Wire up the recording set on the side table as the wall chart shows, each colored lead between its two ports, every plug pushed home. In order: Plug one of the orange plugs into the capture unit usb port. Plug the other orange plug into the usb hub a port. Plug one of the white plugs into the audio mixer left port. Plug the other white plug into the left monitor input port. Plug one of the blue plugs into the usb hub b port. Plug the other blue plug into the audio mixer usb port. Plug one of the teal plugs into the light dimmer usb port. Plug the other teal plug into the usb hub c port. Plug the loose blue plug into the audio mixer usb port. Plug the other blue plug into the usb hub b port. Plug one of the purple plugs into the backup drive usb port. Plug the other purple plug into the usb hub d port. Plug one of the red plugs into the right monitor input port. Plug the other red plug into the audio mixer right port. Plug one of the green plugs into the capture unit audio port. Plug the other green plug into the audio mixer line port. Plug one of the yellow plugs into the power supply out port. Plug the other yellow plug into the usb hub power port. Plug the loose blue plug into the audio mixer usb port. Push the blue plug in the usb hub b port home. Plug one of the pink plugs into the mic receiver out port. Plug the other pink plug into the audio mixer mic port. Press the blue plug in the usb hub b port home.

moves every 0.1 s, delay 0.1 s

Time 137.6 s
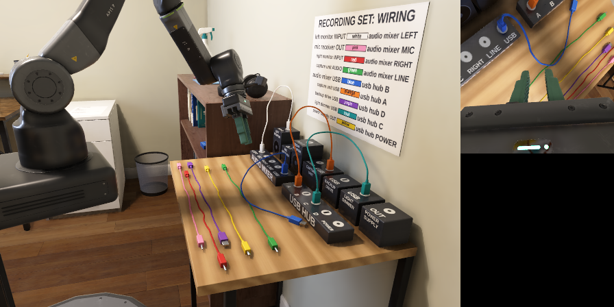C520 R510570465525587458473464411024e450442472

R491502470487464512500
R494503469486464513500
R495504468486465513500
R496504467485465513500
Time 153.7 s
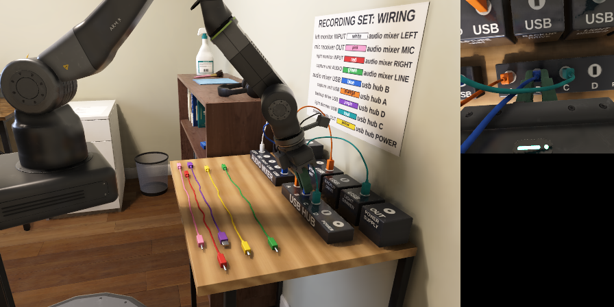C520 R548590434537593510527500404011e477457440

R499500500500500500514
R499500500500500500512
hold
hold
R498497500
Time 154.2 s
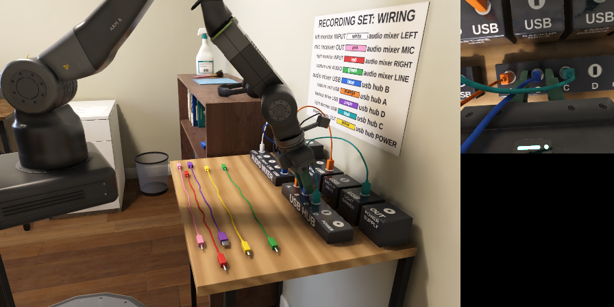C520 R548590434536593510527500404025e477457440

R495491500
R491483498499500501500
R481475496498500505500
R473470493497499508500
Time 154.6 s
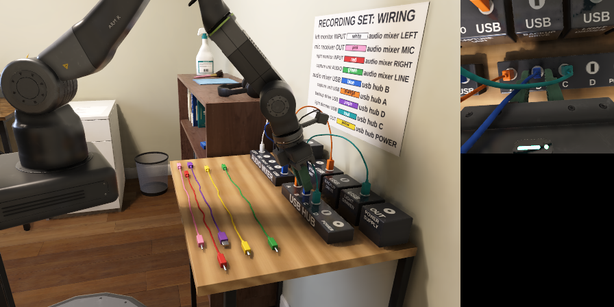C520 R546587434536593510527500404023e475454440

R467468489493496510500
R465468486488490509500
R466468483483481505500
R466470480478474503500
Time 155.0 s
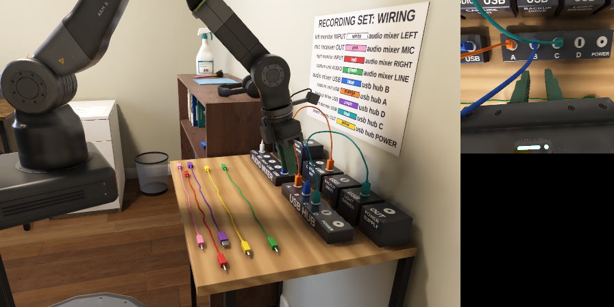C520 R533574430524597502534494406023e464443439

R464476477475469504500
R463484477473466506500
R463495477472466509500
R464505477472467511500
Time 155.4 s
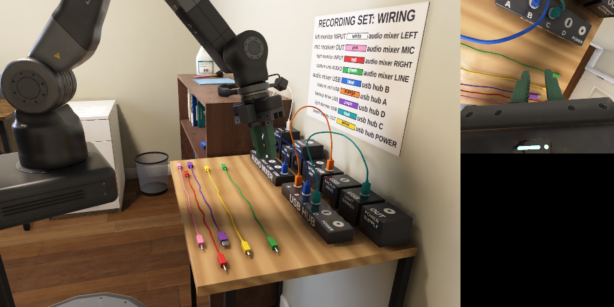C520 R519564420522595478571469436023e452434440

R464516477473468513500
R465525477474469515500
R468533479475472517500
R472536482477475517500
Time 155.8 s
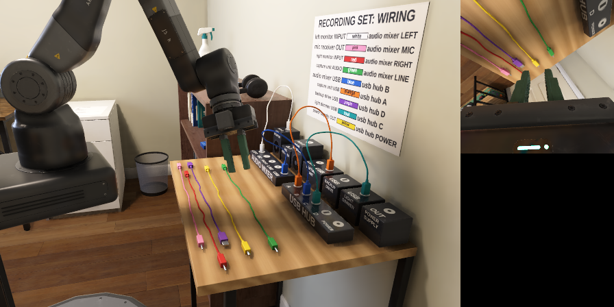C520 R503570410521585452595471489023e455437440

R479534487481480514500
R486527491486485511500
R493519496490490508500
R496511499494495505500
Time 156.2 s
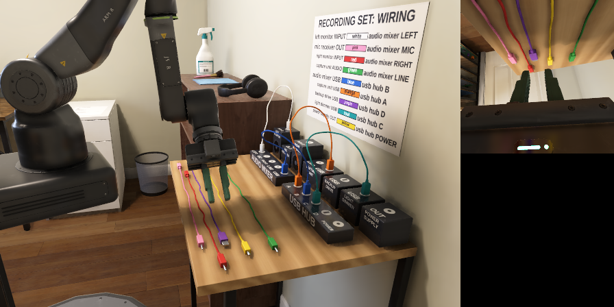C520 R494584404521573435597494524023e472451439

R498505501
hold
R500499500500500500500
hold
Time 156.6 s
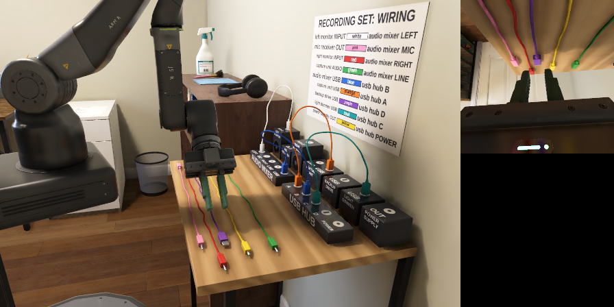C520 R493587404520571432596500529023e476456441

R499499500
R499501499
R501505494
R503511488
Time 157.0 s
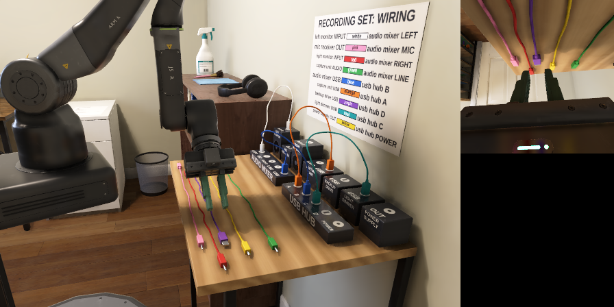C520 R494587404520571432596500529023e476456440

R504517482
R505520480
R504517483
R503511489
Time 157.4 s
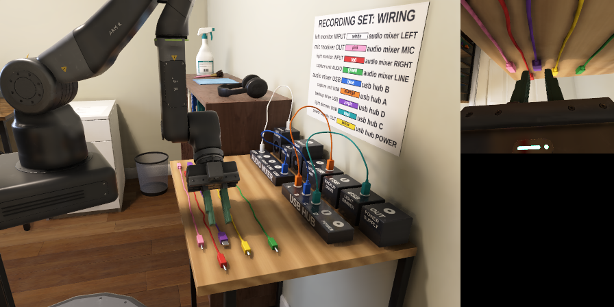C520 R495593398520571432596500528023e481462432

R501505495
hold
R499499500
R499499500500500500477
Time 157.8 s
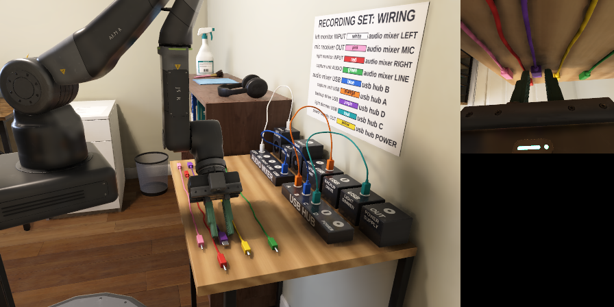C520 R497597394520571432596500529023e484465428

hold
hold
hold
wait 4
R499492500501500500500
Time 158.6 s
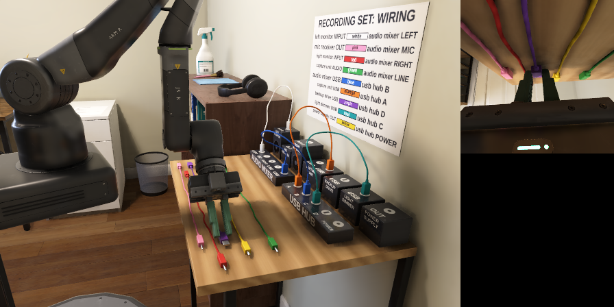C520 R497597394520571432596500529015e484465428

R499483501503500501500
R500468501506500501500
R501457501508500502500
R505458501511500503500
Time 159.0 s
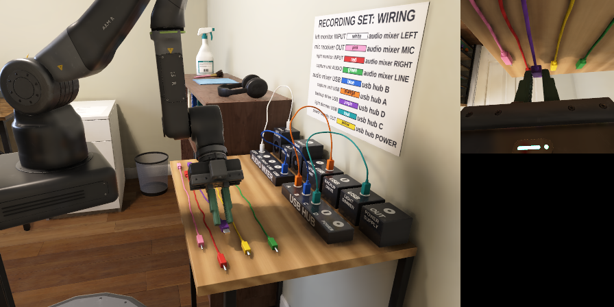C520 R497588394519575437596500529015e477457428

R509466503513500504500
R512471503514500504500
R513471504514500504500
R513472504514501505500
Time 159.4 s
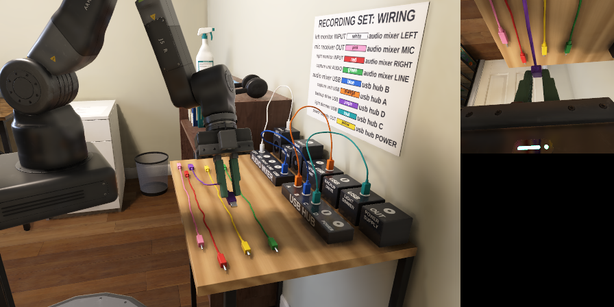C520 R501573395515587453596499529015e460440429

R513475505514501505500
R513477506515500505500
R514477505516500505500
R516475506518500506500
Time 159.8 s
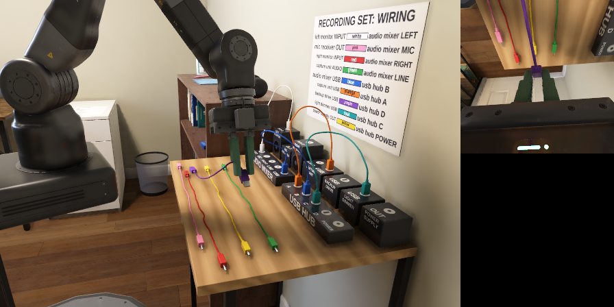C520 R508563397509596473596499528015e451434430

R525469508525501508500
R537465512533501510500
R548472515538500511500
R554486516538500511500
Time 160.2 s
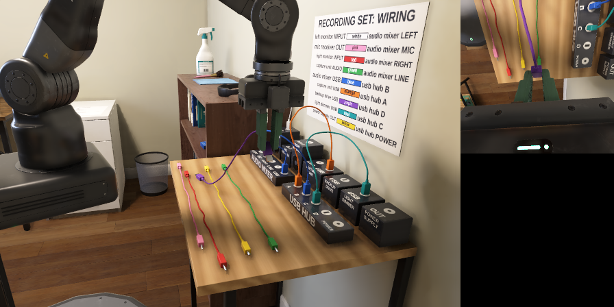C520 R521550401497599512596499527015e451434424

R556504517535500510500
R555519516531500509500
R547533514525501507500
R536543510519501506500
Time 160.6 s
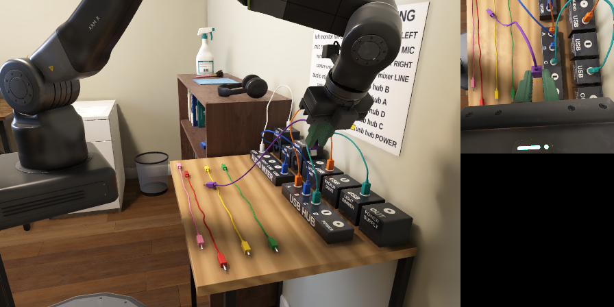C520 R545552407484582556596500527015e475458411

R522548507512501504500
R511550504507501502500
R503549502
R500544500
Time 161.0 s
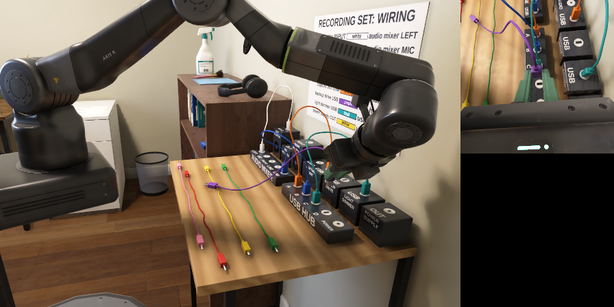C520 R554572410481570568596500527015e489483405

R499533500
R498521500
R498510500
hold
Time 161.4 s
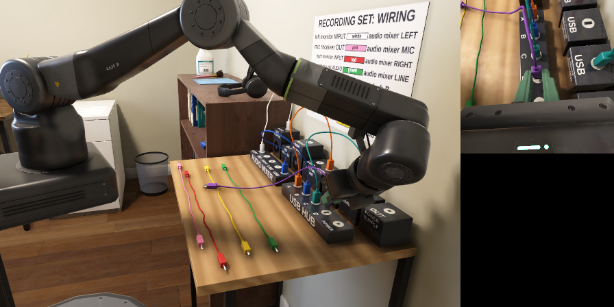C520 R554585410481571568596500526015e493493404

hold
hold
hold
R499501500
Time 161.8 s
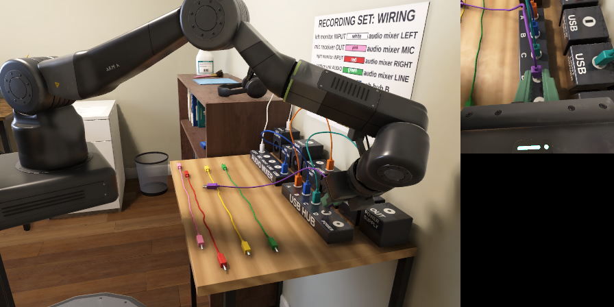C520 R554585410481571568596500526015e493493404

R499503500
R498504501
R498504501
R498505500
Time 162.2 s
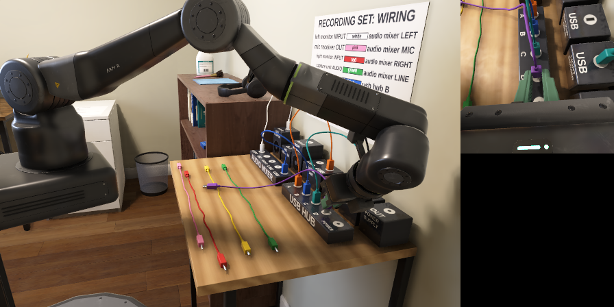C520 R554587410481571568596500526015e493494404

R499505500500500500500
R499506500
R499506500
R499507500
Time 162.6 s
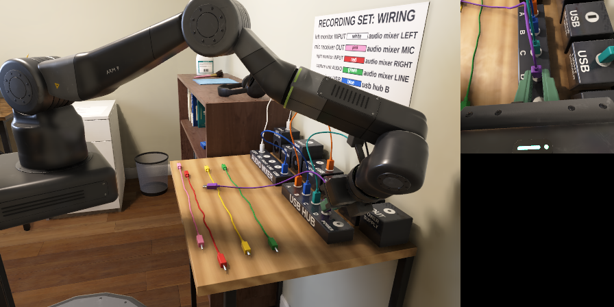C520 R554588410481570569596500526015e494496404

R499509500
R499509500
R499509500
R500500500500500500500
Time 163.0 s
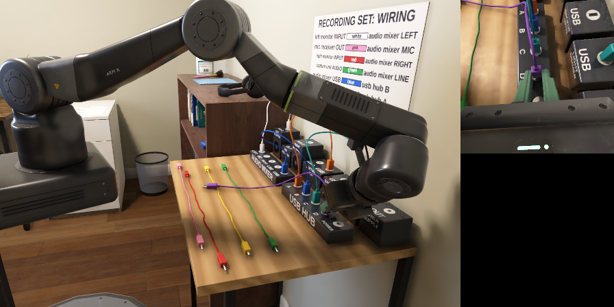C520 R554589410481569570596500527015e494498403

R499500500499500500500
hold
hold
hold
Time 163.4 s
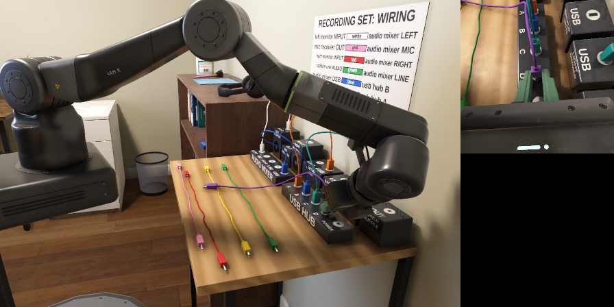C520 R554589410481569570596500527015e494498403

hold
hold
R499500500499500499514
R499500500498500499500
hold
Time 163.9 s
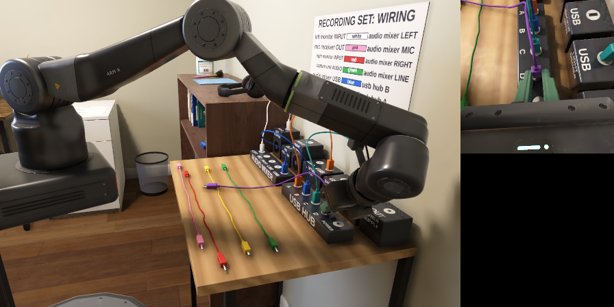C520 R554589410481569569596500527015e494497403

hold
hold
R499498500499502500500
R498499500497505501500
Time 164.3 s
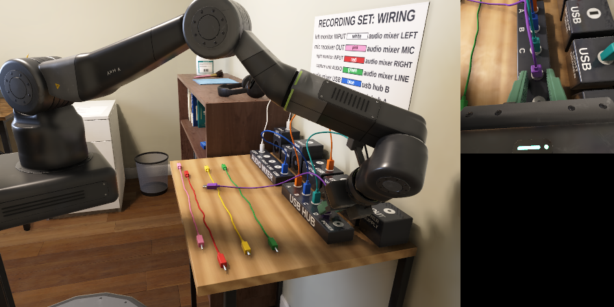C520 R554590410481570568596500527029e494497404

R498499501494511501500
R499498502491517502500
R499498502489521502500
R498499501488525501500
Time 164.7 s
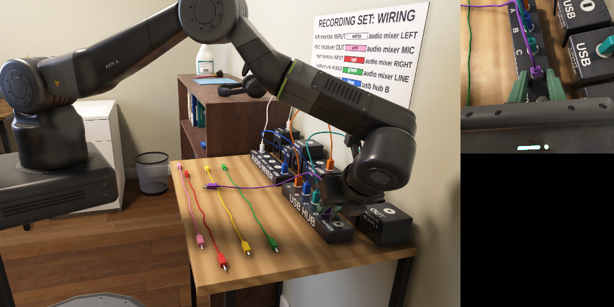C520 R554590410490575565599504511029e492489405

R498499501489527501500
R499498502490528501500
R499499502492529501500
R499498501493529501500
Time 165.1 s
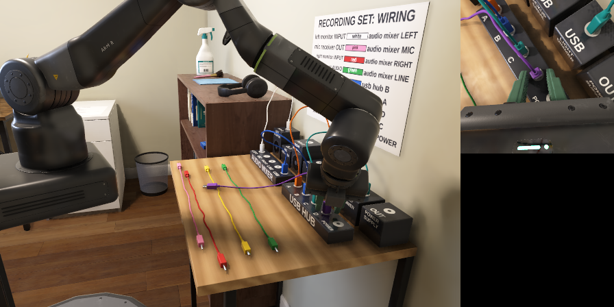C520 R554590411511585552596505472029e486474409

R498499501493529502500
R499499501494530503500
R499499501495530504500
R499499500496530504500
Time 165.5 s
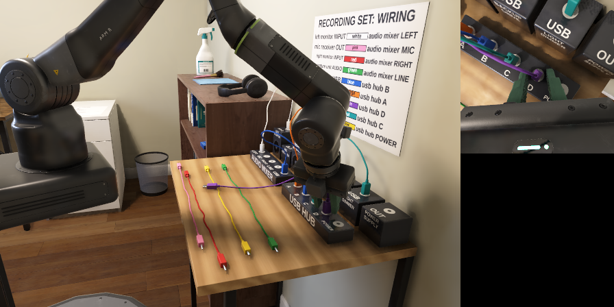C520 R554589411528590535575503434029e482465416

R499500500496530503500
R499500500497528502500
R499499501498522501500
R499500501498515500471
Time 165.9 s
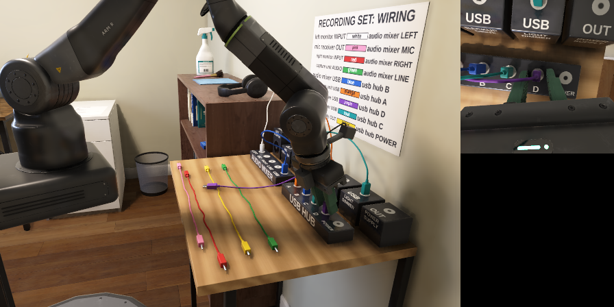C520 R554590411534592517540502408029e480461423

R499500501499508499500
hold
hold
hold
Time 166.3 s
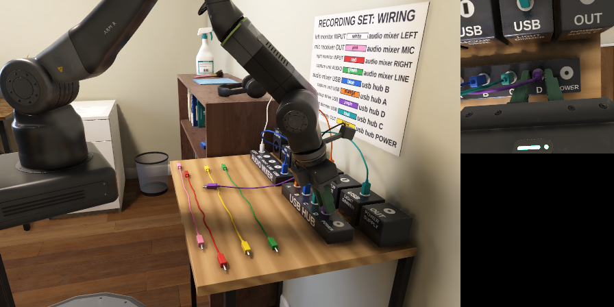C520 R554590411537592510526500403012e480461426

hold
hold
hold
hold
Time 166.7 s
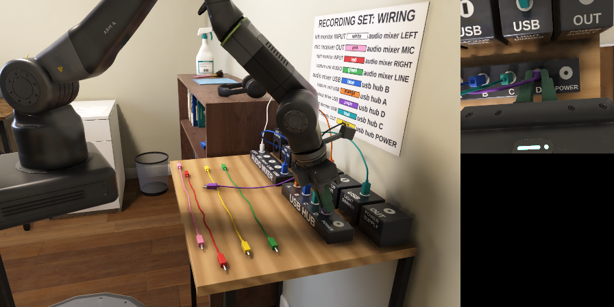C520 R554590411537592510526500403011e480461426

R498494500
R498489500500500501500
R498481500
R499473501
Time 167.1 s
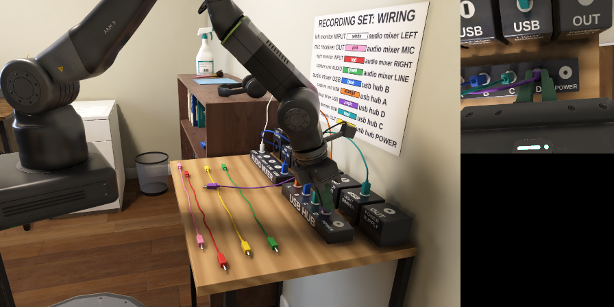C520 R554588411536593510526500404011e479460426

R500465503
R503464507
R509470515
R515481524
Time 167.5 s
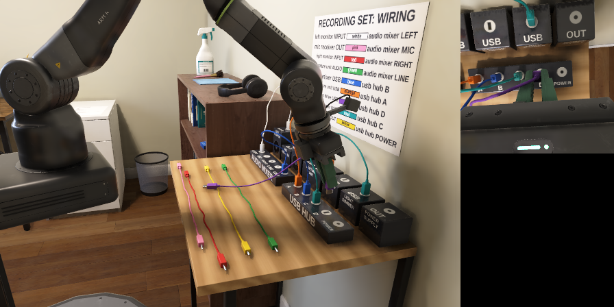C520 R555574413536593510526500403011e473453427

R523489536500500499500
R528493545
R529497545
R524502538
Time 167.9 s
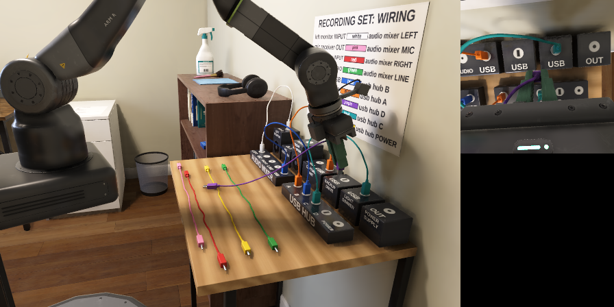C520 R566570429536593510526500403011e475454435

R516508526
R508514515
R503516507
R500515502
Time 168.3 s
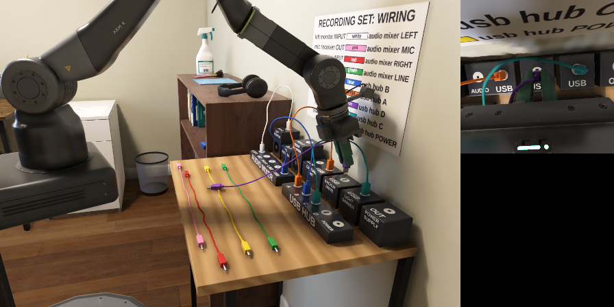C520 R572575439536593510526500404011e479460442

R499509500
hold
hold
hold
hold
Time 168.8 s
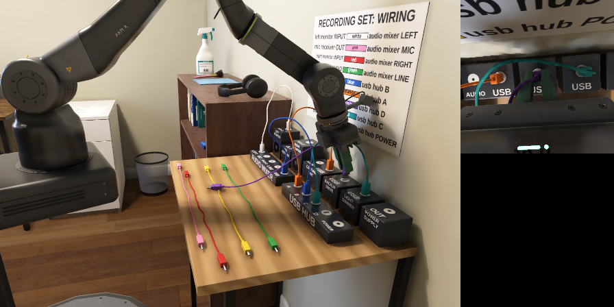C520 R572578439536593510526500403011e481463442

hold
R499501500
R499503500
R499504500
R499504500
R499504500
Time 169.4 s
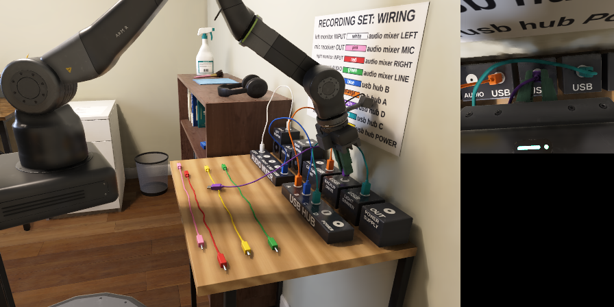C520 R572580439536593510526500403011e482463442

R499506500
R499506500
R499507500
R499508500
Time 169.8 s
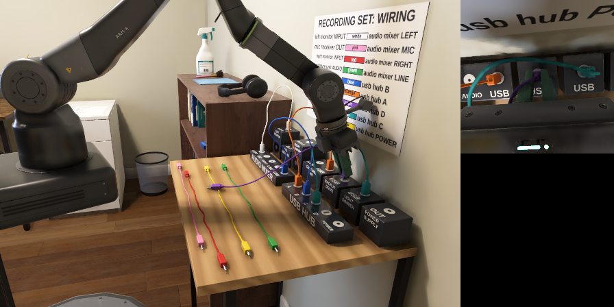C520 R572581439537592510526500404011e482464442

R499509500
R499511500
R499510500
R499499500500500500500
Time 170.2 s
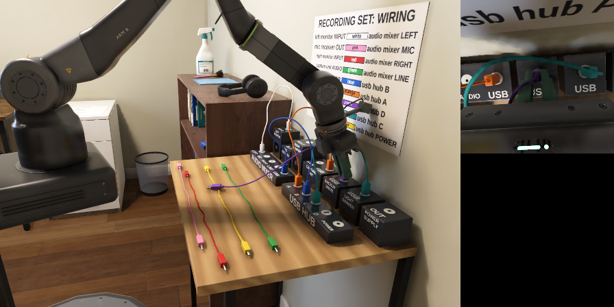C520 R572582439537592510526500404011e483465442

hold
hold
hold
hold
hold
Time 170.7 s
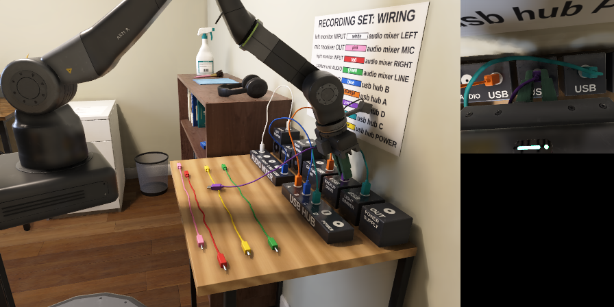C520 R572582439537592510526500404011e483465442

R499499500500500500515
R499499500500500500512
hold
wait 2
R499499501
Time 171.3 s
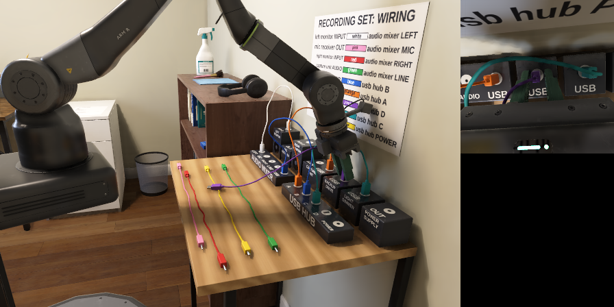C520 R572582439537592510526500403023e483465442

R498497501
R495491500
R492481497
R489466492500500501500
R486453487500501502500
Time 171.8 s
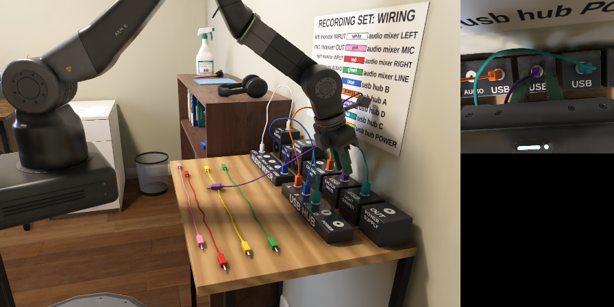C520 R570577438537593510526500404023e481462442

R481446481500502504500
R473449477501503507500
R460462474502505511500
R448476475502506513500
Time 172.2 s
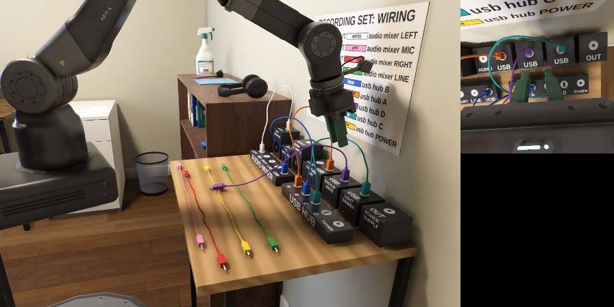C520 R561556429530595510523503403023e470449437

R440488478501507515500
R436496485501507517500
R435504494501508518500
R435510505500508519500
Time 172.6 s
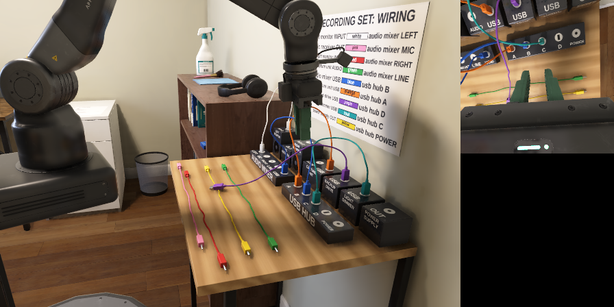C520 R536552421510599510511509401023e459439432

R436515516499508519500
R440519524499508518500
R446524530499508518500
R453530536498508519500
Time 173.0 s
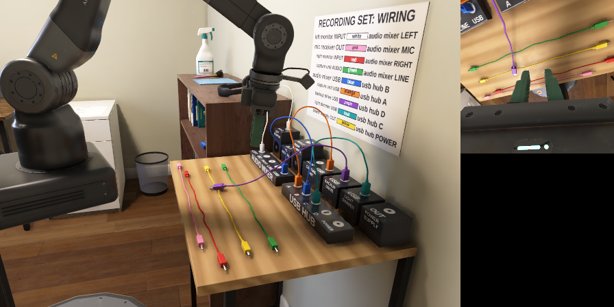C520 R511559429485598510497510401023e454436435

R464536542498508518500
R475538544498508517500
R485537540498506515500
R492534531498505511500
